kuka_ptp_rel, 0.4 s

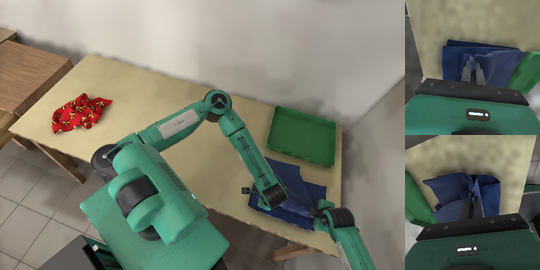R joints 79 70 -91 116 -107 63 -65, 556 -334 72, 31 15 -94, -85 -40 -35, 7. L joints 96 -8 -108 97 77 -84 42, 471 -139 72, 32 15 -94, 85 39 35, 8. Torso joints 596. Base. Camera 40 -150 1006, 41 37 -84, 71 -71 4

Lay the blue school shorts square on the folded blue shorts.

R: PTP_REL {A1 -1.38, A2 1.75, A3 -0.39, A4 1.38, A5 -1.62, A6 -2.30, A7 0.35}
R: GRIP(4.7)
L: PTP_REL {A1 -0.67, A2 -1.52, A3 -0.79, A4 0.16, A5 -1.11, A6 -0.39, A7 1.96}
L: GRIP(5.8)
